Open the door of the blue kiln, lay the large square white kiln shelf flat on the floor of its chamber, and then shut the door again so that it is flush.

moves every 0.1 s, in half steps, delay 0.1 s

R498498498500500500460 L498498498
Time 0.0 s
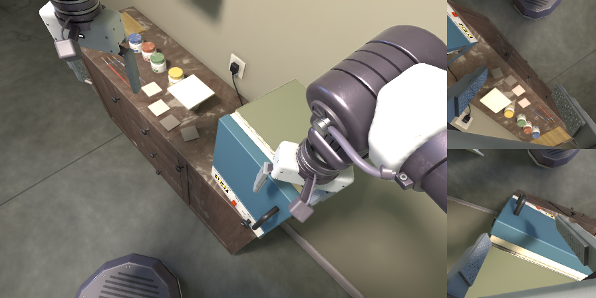C559 R541608291500600500402500519104e545518232 L449592342500600500402500519104e398503297

R497492506504500501460
R495482521509500507460
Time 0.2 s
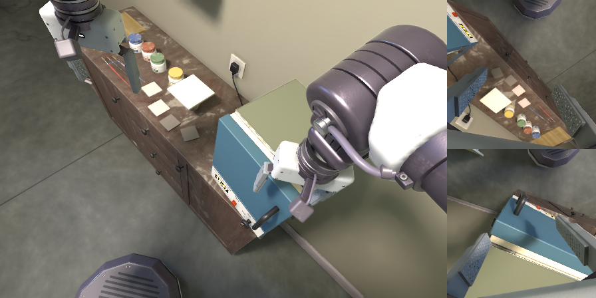C559 R541608291500600500402500519103e545518232 L449592342500600500402500519104e398503297

R491468540516498514460 L496500497
R489456556523498519460
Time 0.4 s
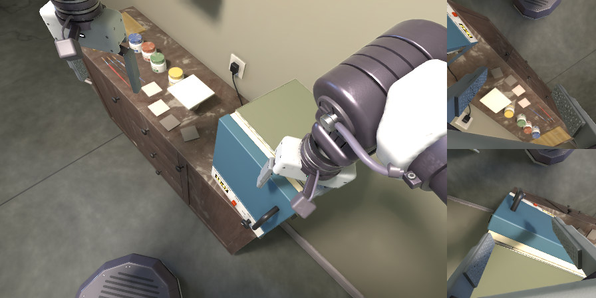C559 R541606294497600504402496519087e545519232 L449592342500600500402500519104e398503297

R487452566529500522460
R483450569531502524462
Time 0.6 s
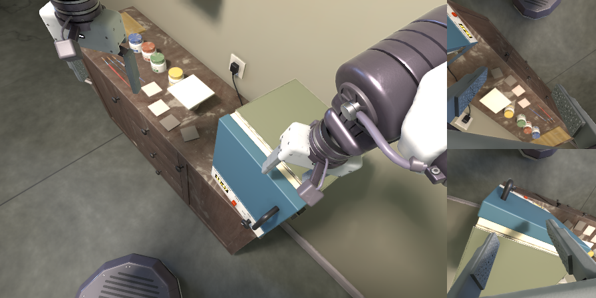C559 R540603299491599510402489518074e546520230 L449592342500600500402500519104e398503297

R479454567532502526500
R476456564530502526500
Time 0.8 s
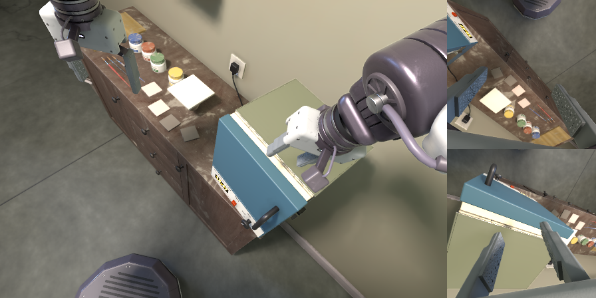C559 R538596308480595524404476516051e547522229 L449592342500600500402500519104e398503297

R475462558530504526500
R471466552530506526500
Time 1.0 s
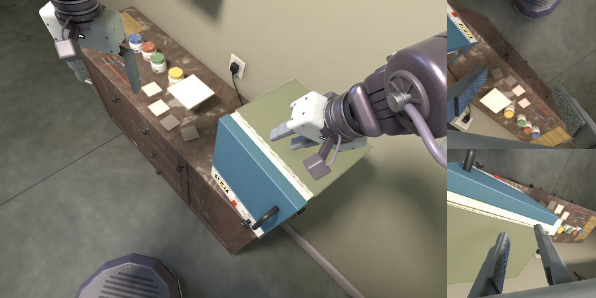C559 R536592315472590533407466514036e549525228 L449592342500600500402500519104e398503297

R468472547530508528500
R465476541528508529500
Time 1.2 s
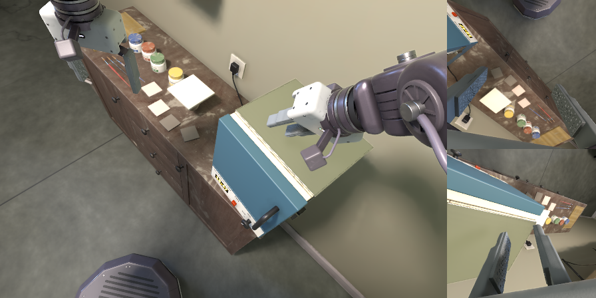C559 R533589320465583543411456512036e552530226 L449592342500600500402500519104e398503297

R462482535528510529500
R462486531528512529500
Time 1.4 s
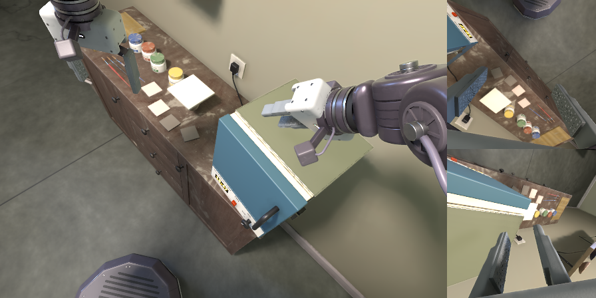C559 R530587325458574552417446510036e555537224 L449592342500600500402500519104e398503297

R459492526526512529500
R456498520524512529500
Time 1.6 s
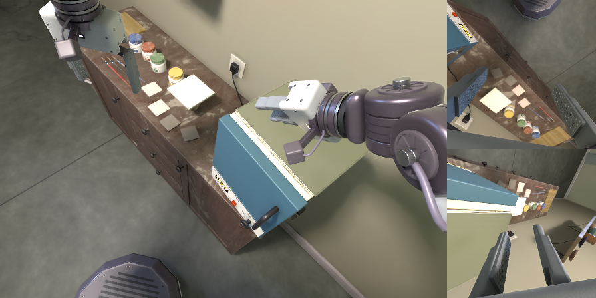C559 R526586328453564561423436508036e557545221 L449592342500600500402500519104e398503297

R453506514524514529500
R451512509522516529500
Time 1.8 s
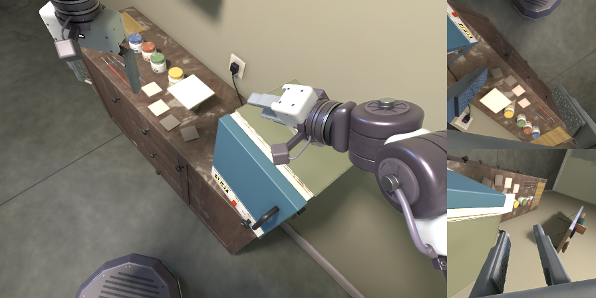C559 R522586330450554568430428506036e559553219 L449592342500600500402500519104e398503297

R448518501520516532500
R447520497520516532500
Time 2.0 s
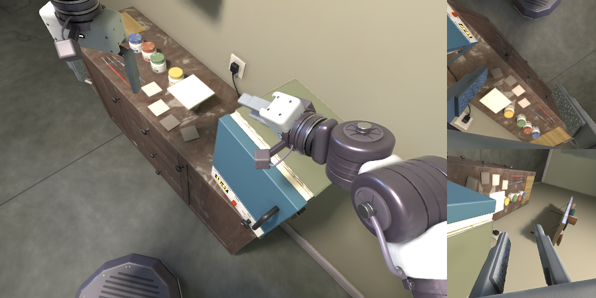C559 R517588331449543574439421504036e560563216 L449592342500600500402500519104e398503297

R446526491520516532500
R444532487518518530500
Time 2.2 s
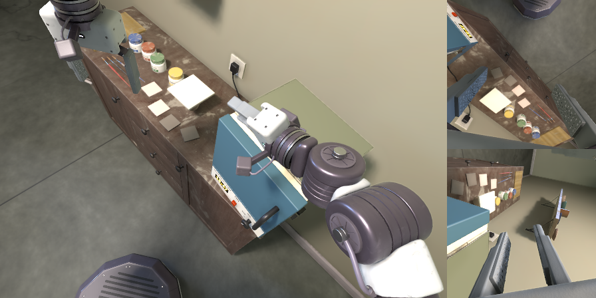C559 R512590331449532580449414501036e560573213 L449592342500600500402500519104e398503297

R444538487518518530500e480586472
R444540489516518530500e475590477
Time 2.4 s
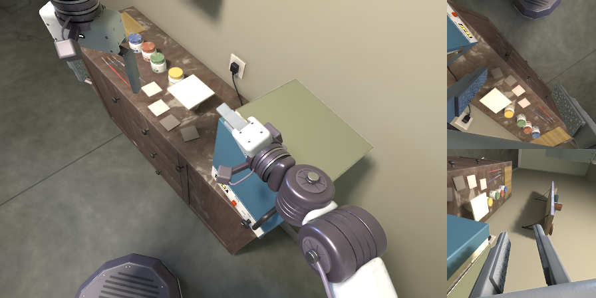C559 R506594330452521585458409499036e558584209 L449592342500600500402500519104e398503298

R447546493516520532500e460618485
R446550501516522530500e436652492
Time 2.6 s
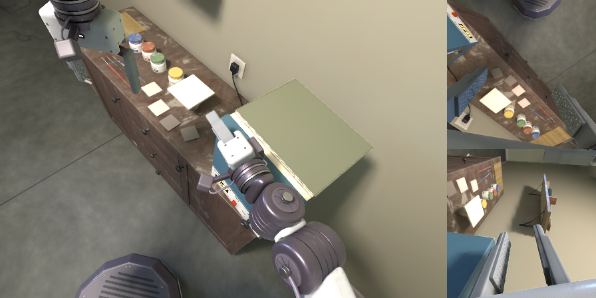C559 R501599329456511589468405496036e556592207 L449592342500600500402500519104e398503298

R445558513516522528500
R445564525514524528500
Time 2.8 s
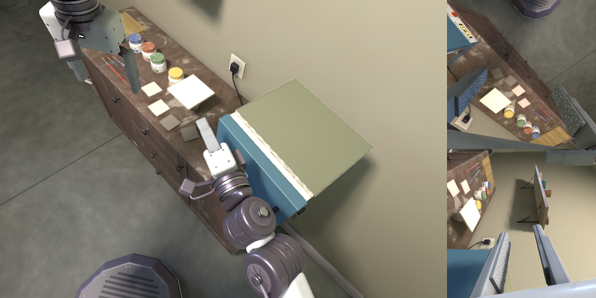C559 R497603329461504592476403494036e550607206 L449592342500600500402500519104e398503298

R449570539512524527500
R453576553509524523500
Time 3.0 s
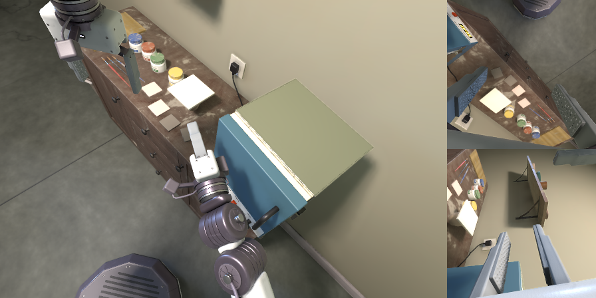C559 R492610332469495595485402490036e537626207 L449592342500600500402500519104e398503298

R458576566507524519500
R466576575502522516500
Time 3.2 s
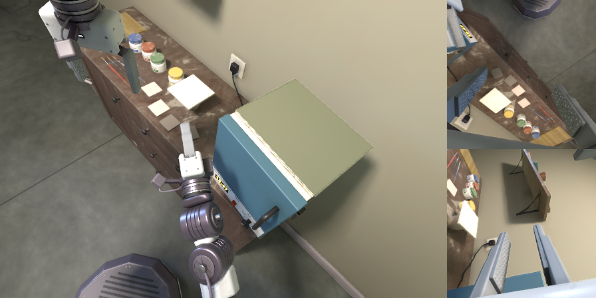C559 R486620339480489597495401487036e522641209 L449592342500600500402500519104e398503298

R474572580497520510500
R481570585495518509500
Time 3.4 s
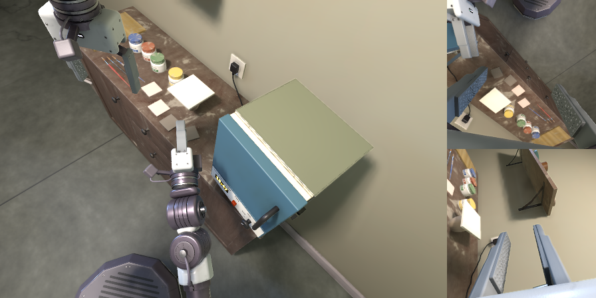C559 R483627348488487598499401487036e507650215 L448592342500600500402500519104e398503298

R488566588495518505500
R492564592492516503500
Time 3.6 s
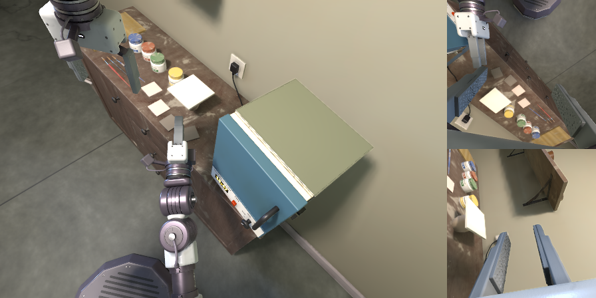C559 R481633355493488599500401488036e497654222 L449592342500600500402500519104e398503297

R496562595490516501500
R499560597490514499500
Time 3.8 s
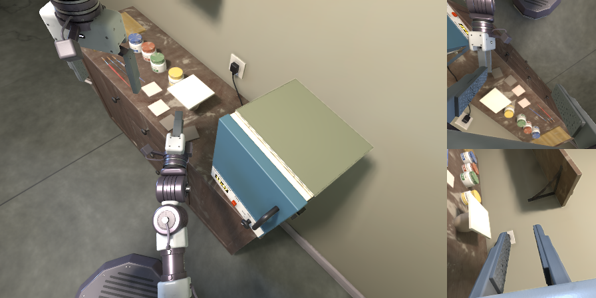C559 R480641367500491600501400491036e490656231 L449592342500600500402500519104e398503297

R500556595490514499500
R502554591490514499500
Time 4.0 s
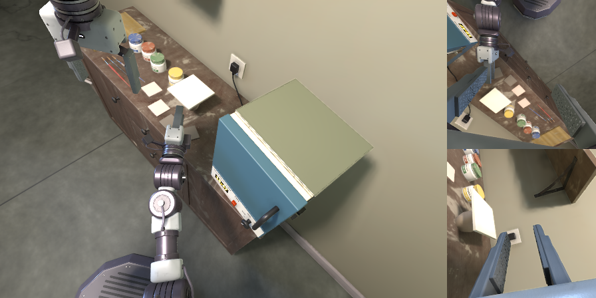C559 R479646375504494600501400494036e484656240 L449592342500600500402500519104e398503297

R504546576492512501500e473478584
R505534556494508501500e484478565
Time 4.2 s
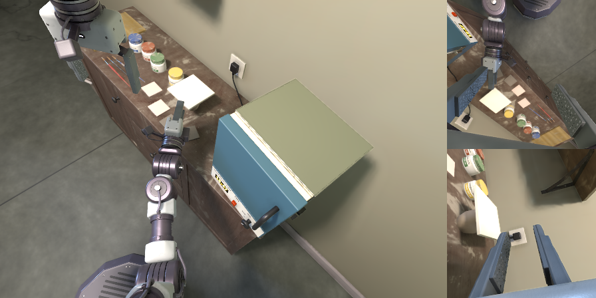C559 R479652385508497600500400497036e479654250 L449592342500600500402500519104e398503297

R506520529494506501500
R503506510
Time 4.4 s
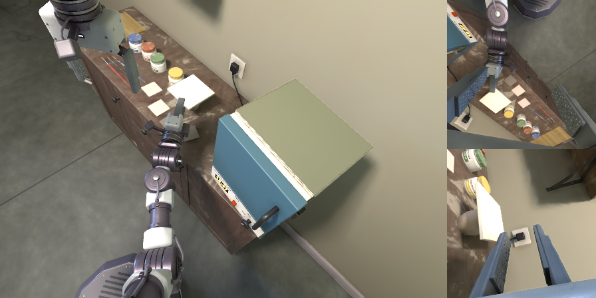C559 R479656392512499599500400499036e477652257 L449592342500600500402500519104e398503297

hold
hold
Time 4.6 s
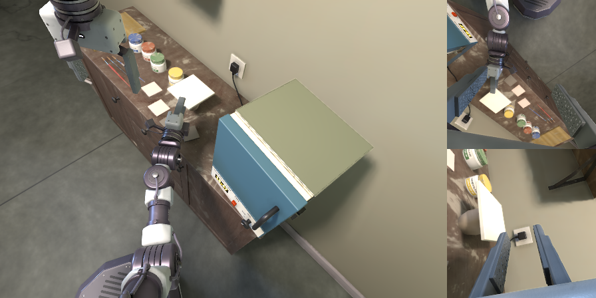C559 R479657393513500599501400500036e476651258 L449592342500600500402500519104e398503297

hold
hold
R500500498
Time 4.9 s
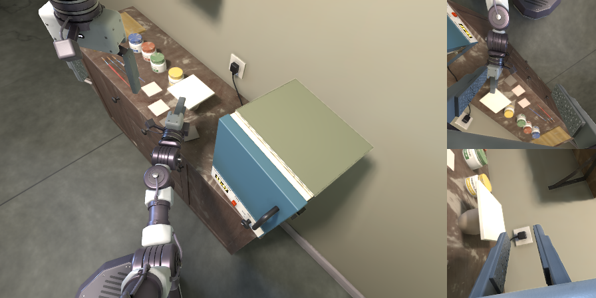C559 R480657393513500599501400500036e476651258 L449592342500600500402500519104e398503297

R500504498 L498504498
R499516496e503516504 L497516496e503522504
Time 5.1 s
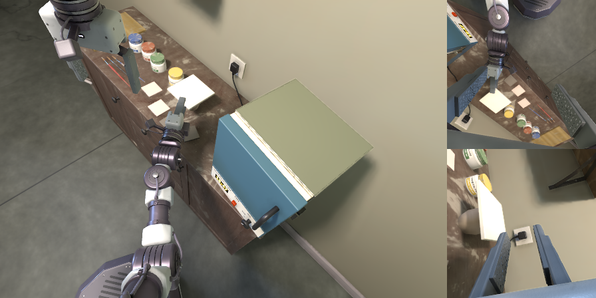C559 R480657393513501599501400500036e476651258 L449592342500600500402500519104e398503297

R500532498e503534504 L497534496e503540504
R500546498e501544506 L498548498e503552504
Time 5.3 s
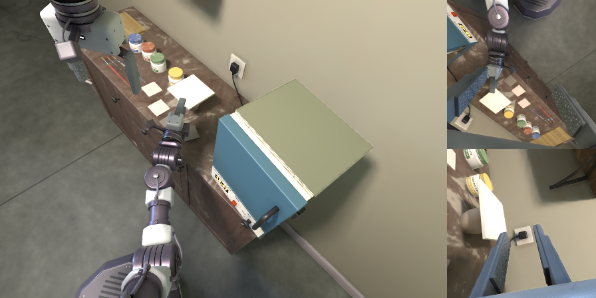C559 R480658393513500599501400500036e476652258 L449594342500600500402500519104e398504298

R498550500e499542506 L498552500e503552506
R498548498e499542504 L498548498e503550506
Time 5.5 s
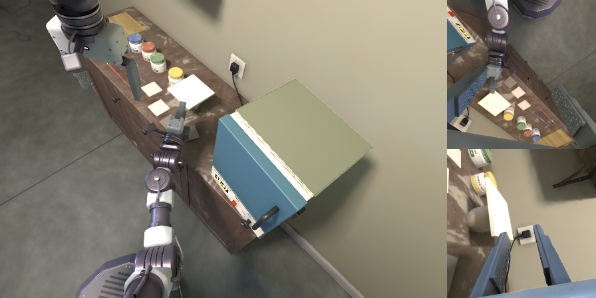C559 R480663393513501599501400501036e476657258 L449599342500600500402500519104e398509298

R498542498e499542504 L497542496e503548504
R497540496e501542504 L499540496e502546502
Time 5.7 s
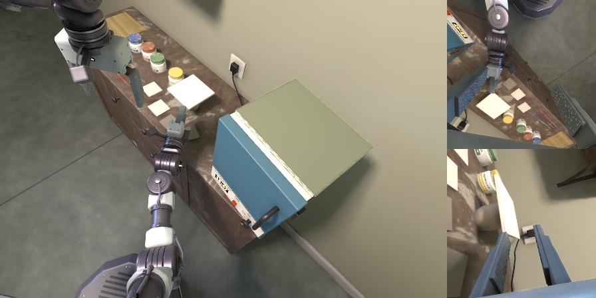C559 R480669393513501599501400501036e476661259 L449604342500600500402500519104e398514298

R497538496e501542504 L497538496e504546501
R500526498e503540504 L498526498e504540497
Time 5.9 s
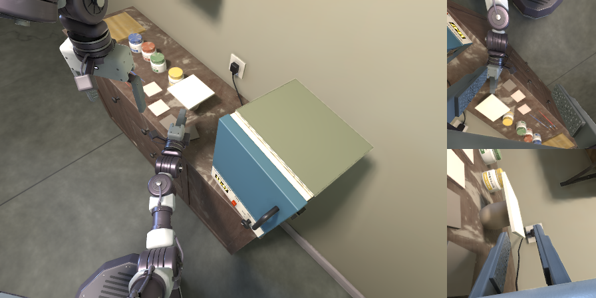C559 R480673393513500599501400500036e476666259 L449609342500600500402500519104e398519298

Re503522504 L498510498
hold
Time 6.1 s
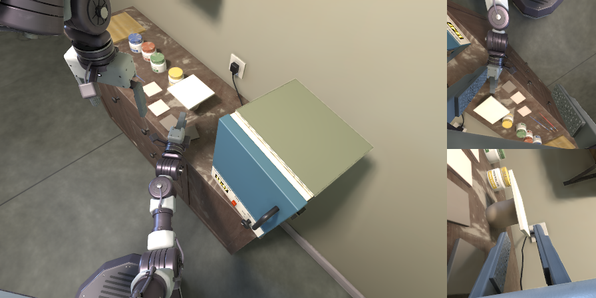C559 R480677393513501599501400500036e476670258 L449612342500600500402500519104e398523298

hold
hold
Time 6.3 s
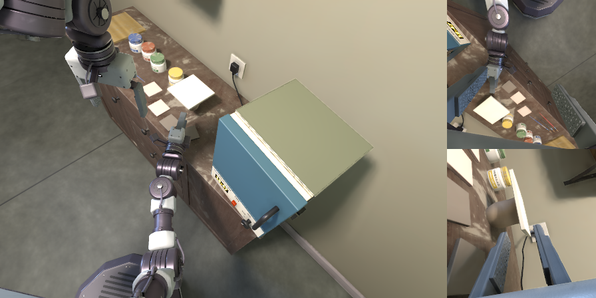C559 R480677393513500599501400500036e477671258 L449612342500600500402500519104e398523297

hold
R500500514
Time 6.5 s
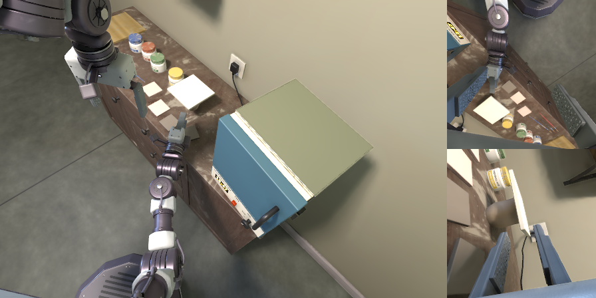C559 R480677393513500599501400500036e477671258 L449612342500600500402500519104e398523297

R502498532
R505498550
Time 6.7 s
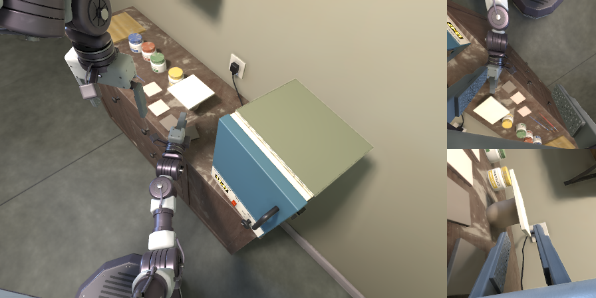C559 R480677394513501599501400500036e476671259 L449612342500600500402500519104e398523297

R506498560
R506498560
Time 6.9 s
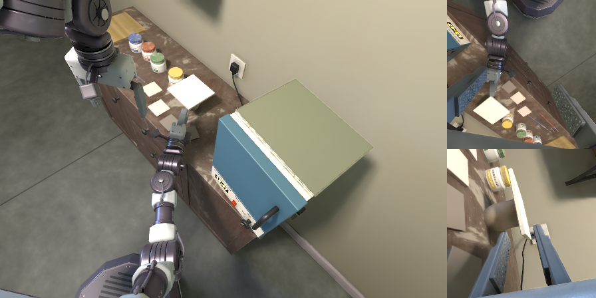C559 R480677399513500599501400500036e476668265 L449612342500600500402500519104e398523297

R505498554500498498486
R501498540
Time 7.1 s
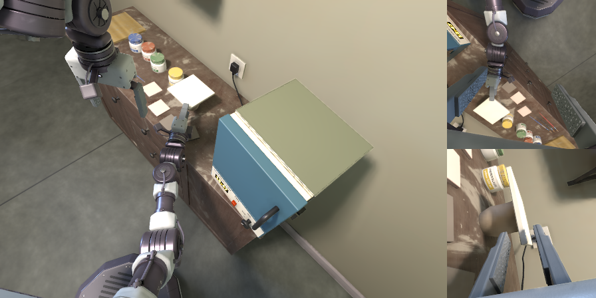C559 R481677406513500599501400500036e475664272 L449612342500600500402500519104e398523297

R502496530500500500465
R502496516
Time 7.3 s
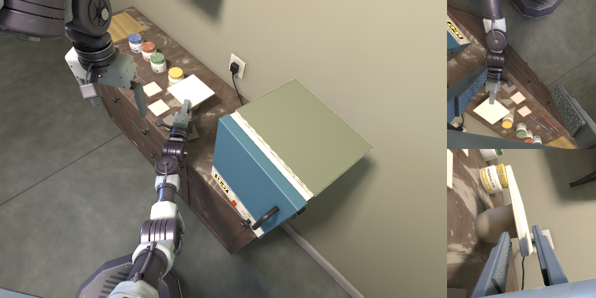C559 R482677410512500599500400500029e475661277 L449612342500600500402500519104e398523297

R501498506
hold
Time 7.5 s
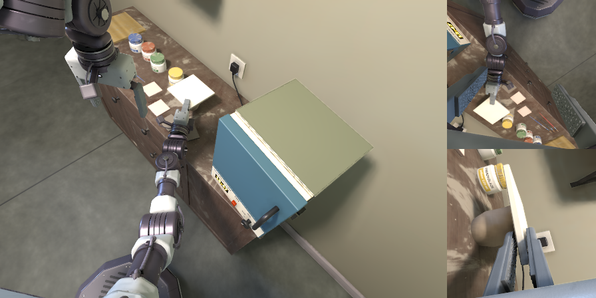C559 R482677413512500599500400500012e475658280 L449612342500600500402500519104e398523297

R500500498
hold
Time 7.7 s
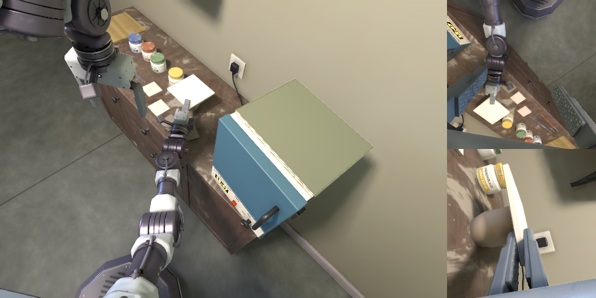C559 R482677413512500599500400500010e475658281 L448612342500600500402500519104e398523297

hold
R499480496 L508502487494496497460
